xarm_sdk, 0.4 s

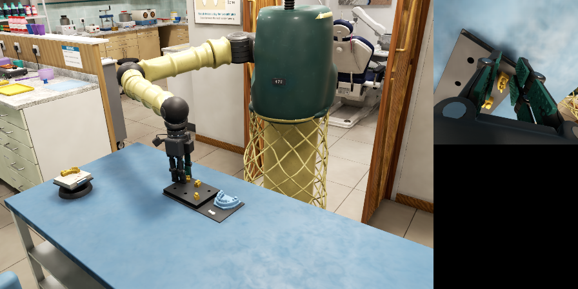R 750 -195 38, -1 1 -100, -100 1 1, 25. Camera 1625 325 611, -83 -37 -42, -39 92 -4
arm.set_servo_cartesian([749.5, -195.4, 38.3, 179.7, 0.3, -90.6])
arm.set_gripper_position(190)

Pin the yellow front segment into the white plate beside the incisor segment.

arm.set_servo_cartesian([749.6, -195.4, 38.6, 179.7, 0.3, -90.6])
arm.set_gripper_position(84)
